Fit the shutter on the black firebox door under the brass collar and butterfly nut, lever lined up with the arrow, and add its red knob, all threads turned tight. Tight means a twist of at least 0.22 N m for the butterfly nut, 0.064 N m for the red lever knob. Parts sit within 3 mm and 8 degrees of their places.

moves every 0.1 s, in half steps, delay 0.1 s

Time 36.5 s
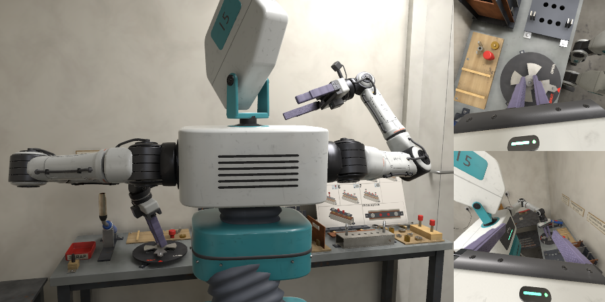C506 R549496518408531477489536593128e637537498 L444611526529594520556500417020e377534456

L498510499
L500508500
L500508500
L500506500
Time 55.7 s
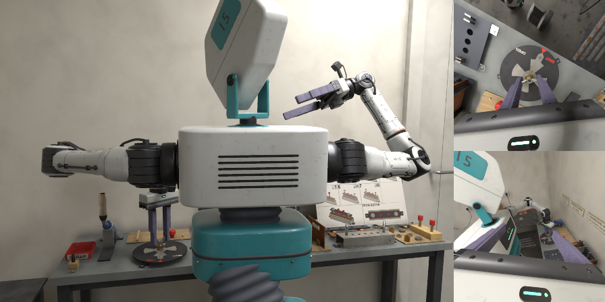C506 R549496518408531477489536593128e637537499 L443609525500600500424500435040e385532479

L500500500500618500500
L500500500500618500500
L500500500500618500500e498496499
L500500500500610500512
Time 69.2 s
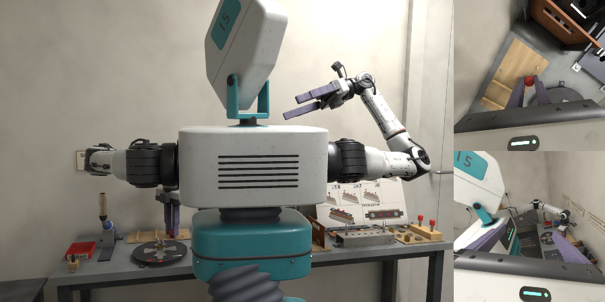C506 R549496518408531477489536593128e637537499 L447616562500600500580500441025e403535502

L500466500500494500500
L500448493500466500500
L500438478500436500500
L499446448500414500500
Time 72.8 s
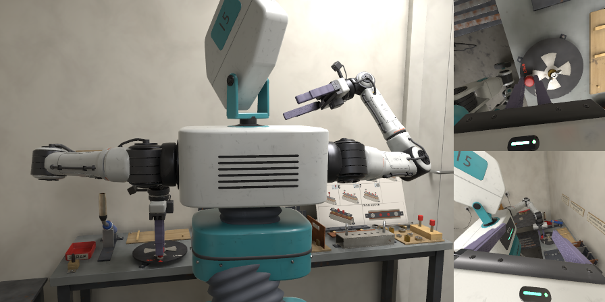C506 R549496518408531477489536593128e637537499 L446611509500600500490500600025e381533472

L502500501500548500500
L502500501500590500500
L500500500500610500500
L500500500500614500500e498494499
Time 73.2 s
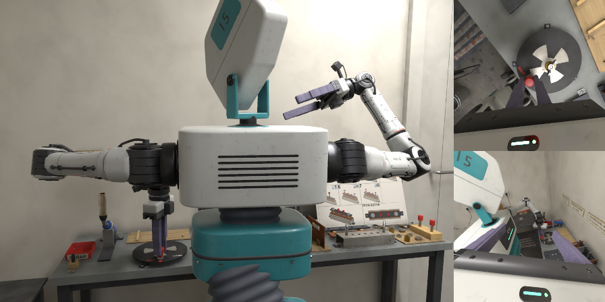C506 R549496518408531477489536593128e637537499 L446611509500600500536500593025e382533472

L500500500500614500500
L500500500500612500500
L500500500500612500500e498494499
L500500500500614500500
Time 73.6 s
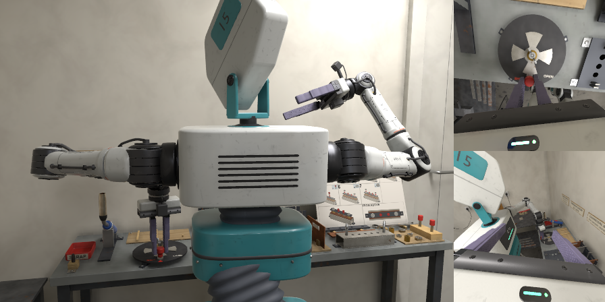C506 R549496518408531477489536593128e637537499 L446611509500600500594500533025e381532472

L500500500500614500500
L500500500500614500500e502492504
L500500500500614500500
L500500500500614500500
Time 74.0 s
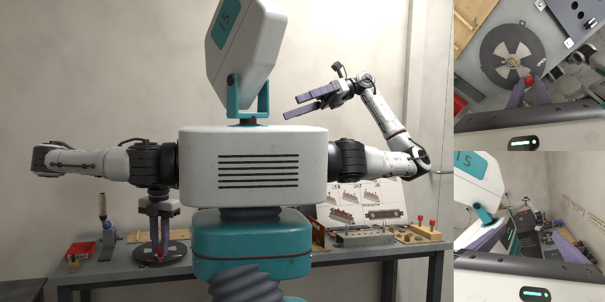C506 R549496518408531477489536593128e637537498 L446611509500600500586500449025e381531472

L500500500500612500500
L499500502500606500510
L499500502500566500505
L499500502500522500500
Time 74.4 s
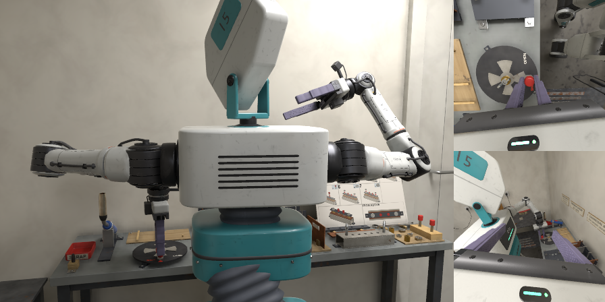C506 R549496518408531477489536593128e637537499 L446611509500600500524500403027e381531472

hold
L501500498500500500500
hold
hold
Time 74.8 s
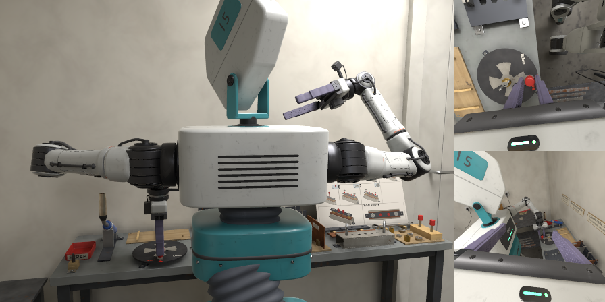C506 R549496518408531477489536593128e637537499 L446611509500600500520500402030e381531472

hold
L491500506
L482500509
L472500498
L469500488
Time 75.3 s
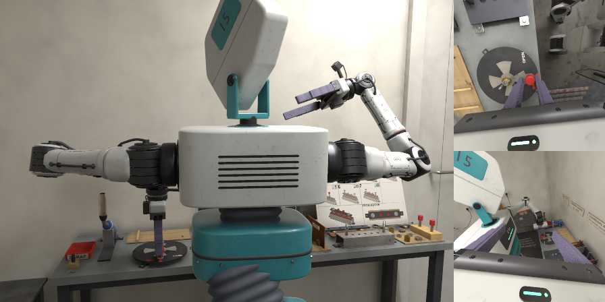C506 R549496518408531477489536593128e637537499 L444611509500600499520499402031e381531471

L501500488e496496492
L540502491e514494539
L558500508
L556500514
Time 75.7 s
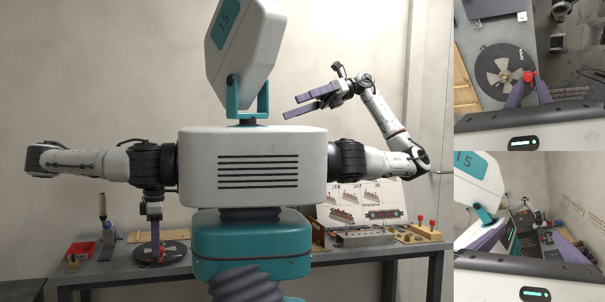C506 R549496518408531477489536593128e637537499 L444612508500600501520501402031e381530470

L520500514
L477500513
L448500501
L436500490
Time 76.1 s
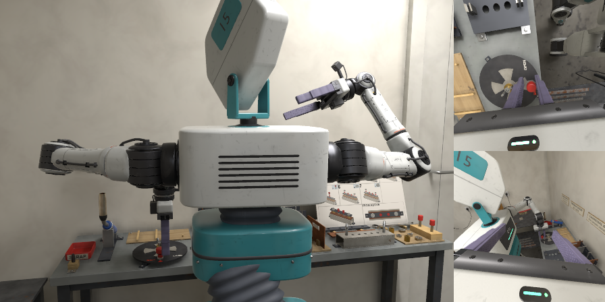C506 R550496518408531477489536593128e637537499 L449612510500600499520499402031e383530476

L463500487
L500500486
L541500494
L562500509
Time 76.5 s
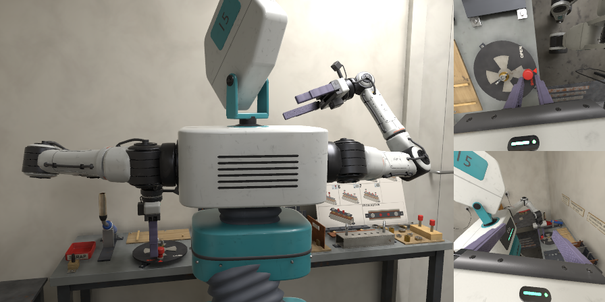C506 R549496518408531477489536593128e637537499 L442612508501600500520500402030e380530467

L551500513
L520500516
L478500511
L445500499e474492446
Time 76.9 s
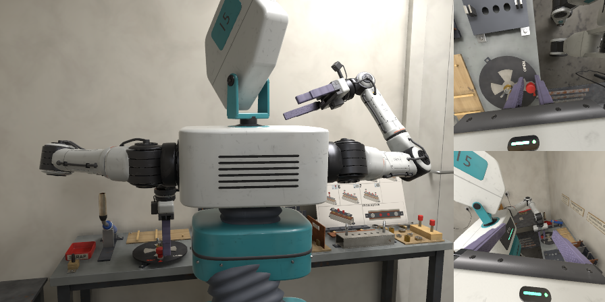C506 R550496518408531477489536593128e637537499 L451612511500600500520500402030e384531478

L439500490e474492436
L460500487
L503500488
L542500492
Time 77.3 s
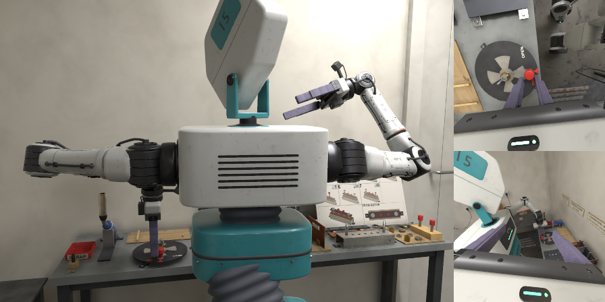C506 R549496518408531477489536593128e637537498 L441612508501600500520500402030e379530467

L558500508
L556500514
L519500515
L475500512
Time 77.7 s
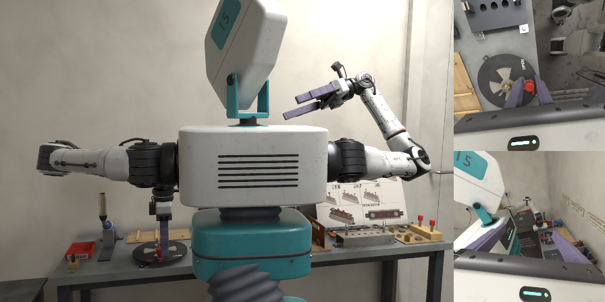C506 R549496518408531477489536593128e637537498 L451612510500600500520500402030e384531478

L445500499
L436500490
L465498488
L503498485
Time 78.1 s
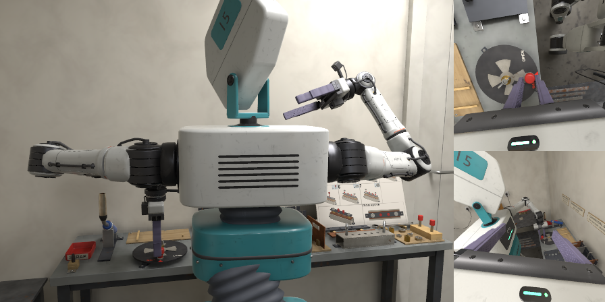C506 R549496517408531477489536593128e637537498 L442612509501600499520499402030e380531469

L542500495e515496542
L562502509e529498571
L549500514e527496560
L518500517e514500526
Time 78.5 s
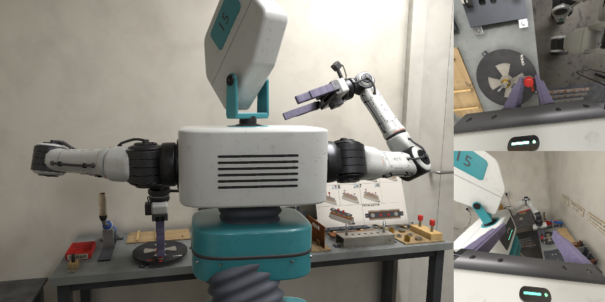C506 R549496518408531477489536593128e637537498 L448612509500600501520501402030e383530475

L475500512e489498480
L443502498
L441500491
L461500486
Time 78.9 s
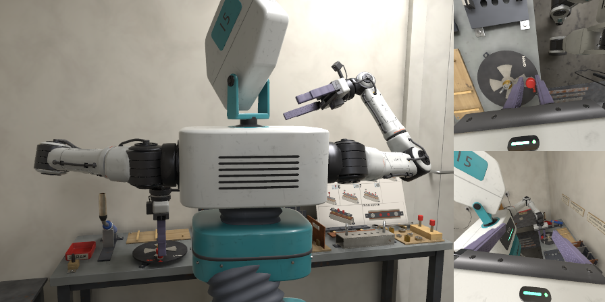C506 R550496517408531477489536593128e637537499 L445612510501600499520499402031e382530472

L503500488
L545500495
L559500509
L553500515
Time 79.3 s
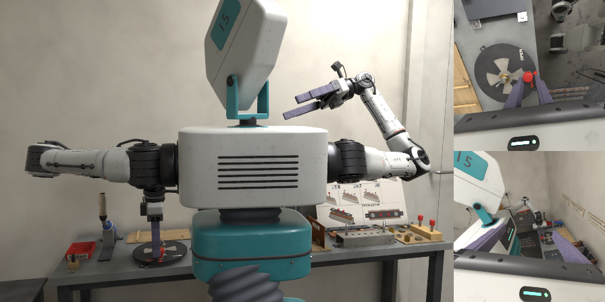C506 R549496518408531477489536593128e637537499 L445612508500600501520501402031e381530471

L516500516
L477500513
L470500498
L472500491
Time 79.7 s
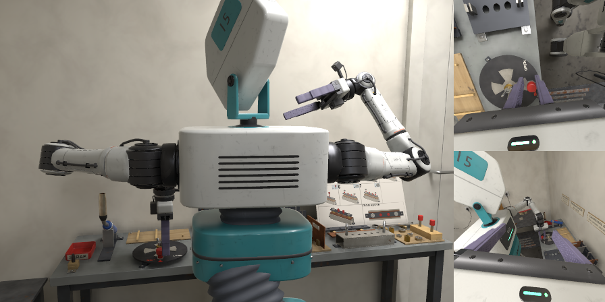C506 R550496518408531477489536593128e637537499 L450612511501600499520499402031e383531476

L485500494
hold
hold
hold
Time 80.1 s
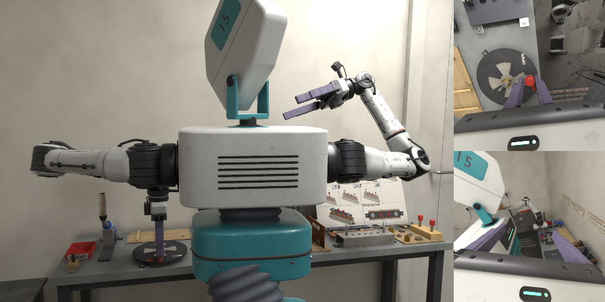C506 R549496518408531477489536593128e637537499 L446612509501600500520500402030e381531472

L500500500500500500491
hold
hold
hold
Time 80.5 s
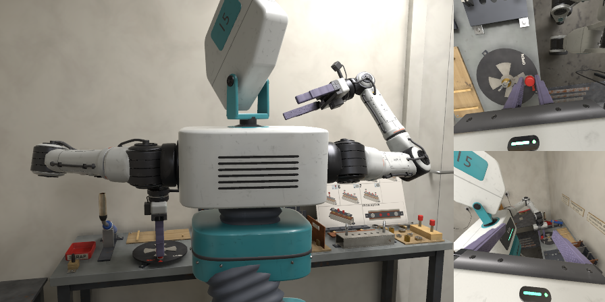C506 R549496518408531477489536593128e637537499 L446612509500600500520500402027e382531472

hold
hold
L499500502500508500494
L499500502500550500500
L499500502500594500500e501492503
